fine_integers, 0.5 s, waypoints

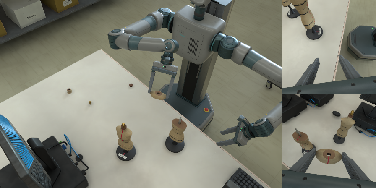R 580 110 1031, 57 19 -80, 33 -94 1, 91. L 486 489 852, 13 -54 -83, -97 -24 0, 67. Base. Camera 1288 579 2048, -49 -41 -77, -65 76 0
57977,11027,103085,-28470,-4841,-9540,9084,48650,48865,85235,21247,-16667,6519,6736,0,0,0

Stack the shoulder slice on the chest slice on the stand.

56689,26202,106310,-29511,-1250,-9942,7831,48664,48871,85246,21252,-16675,6518,6736,3,-22,2
